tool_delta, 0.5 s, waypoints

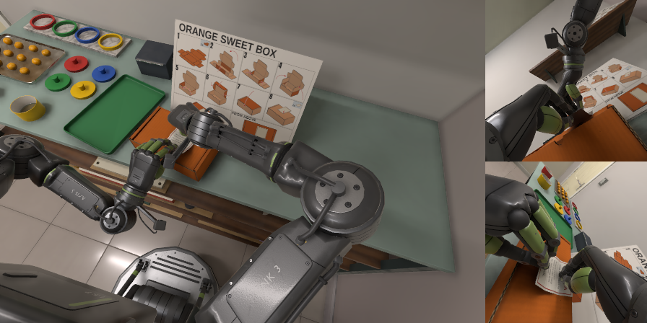R -126 563 389, 6 95 30, -75 -16 65, 0, tips 13 46 123, 21 51 126, 4 51 125, -12 51 122, -28 53 109. L -162 552 323, 40 34 85, -15 94 -31, 0, tips 15 -39 124, 21 -52 126, 4 -52 124, -12 -50 121, -27 -50 110. Base. Camera 1510, 6 89 46, 100 -6 0

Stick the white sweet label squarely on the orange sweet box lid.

R502497505501500500500t507534480i498478489m501490494r500501500l500500500 L500499499500500500519t500512500i500489500m500491501r500488501l500488500 B500500500
